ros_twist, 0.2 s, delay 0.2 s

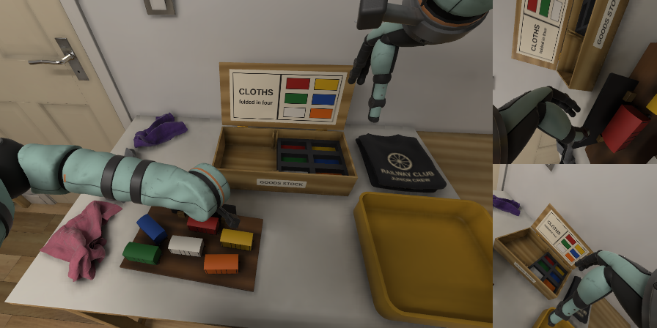R 467 -132 391, 0 0 -100, 100 0 0, 81, tips 13 -10 103, 18 89 104, 3 90 105. L 468 157 103, 3 42 -91, -100 8 0, 30, tips 13 -18 105, 18 -61 105, 3 -61 106. Base. Head 5 38. Camera 159 7 563, 68 7 -73, 9 -100 -1

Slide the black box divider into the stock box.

right_twist: {linear: {x: 0.000, y: 0.000, z: 0.000}, angular: {x: 0.00, y: 0.00, z: 0.00}}
right_gripper: {position: 0.081}
right_thumb: {thumb_x: 0.000, thumb_y: 0.000, thumb_z: 0.000}
right_index: {index_x: 0.000, index_y: 0.000, index_z: 0.000}
right_middle: {middle_x: 0.000, middle_y: 0.000, middle_z: 0.000}
left_twist: {linear: {x: -0.001, y: -0.001, z: -0.052}, angular: {x: 0.00, y: 0.00, z: 0.00}}
left_gripper: {position: 0.030}
left_thumb: {thumb_x: 0.000, thumb_y: 0.000, thumb_z: 0.000}
left_index: {index_x: 0.000, index_y: 0.000, index_z: 0.000}
left_middle: {middle_x: 0.000, middle_y: 0.000, middle_z: 0.000}
cmd_vel: {linear: {x: 0.000, y: 0.000}, angular: {z: 0.00}}
head: {pan: 0.00, tilt: 0.00}
